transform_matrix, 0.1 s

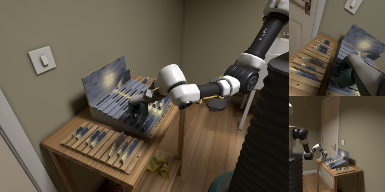R 560 -346 932, 16 -1 -99, 38 -92 7, 4, tips 15 33 125, 15 61 126, 6 43 74, -10 40 66, -21 39 59. Base. Camera 800 117 1354, -44 -73 -52, -84 54 -6
matrix: 0.910 0.384 0.159 0.560 0.389 -0.921 -0.005 -0.346 0.145 0.067 -0.987 0.932; gripper: 0.004; thumb: 0.015 0.033 0.125; index: 0.015 0.061 0.126; middle: 0.006 0.043 0.074; ring: -0.010 0.040 0.066; little: -0.021 0.039 0.059
base: 0.000 0.000 0.000

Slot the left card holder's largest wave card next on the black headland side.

matrix: 0.890 0.414 0.193 0.607 0.418 -0.908 0.016 -0.304 0.182 0.066 -0.981 0.922; thumb: 0.015 0.032 0.124; little: -0.021 0.039 0.060
